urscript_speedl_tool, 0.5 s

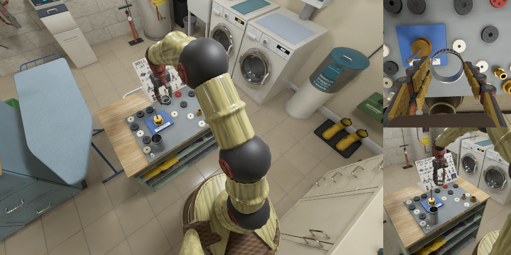R -155 706 605, 0 100 1, 82 -1 57, 57. Camera 1732, 0 87 49, 100 0 0

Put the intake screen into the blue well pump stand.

speedl(in_tool([0.004, -0.145, 0.003, 0.00, 0.00, 0.00]), a=5)
rq_move(161)
